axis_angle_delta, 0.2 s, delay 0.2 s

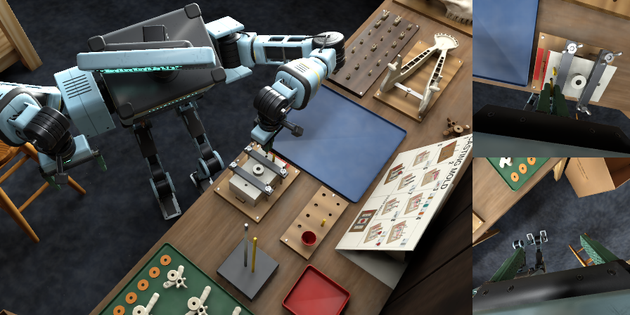R 380 -322 280, 0 0 -100, 0 -100 0, 110. L 447 196 137, 0 1 -100, 40 -92 -1, 6. Base. Camera 1021 -187 1201, -47 22 -85, 45 89 -1

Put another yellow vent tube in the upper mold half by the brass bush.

right position: 0.0 0.0 0.0
left position: -0.1 0.0 -0.7; rotation: -0.70 0.62 -0.35 0.1; gripper: 0.0
base: 0.0 0.0 0.0
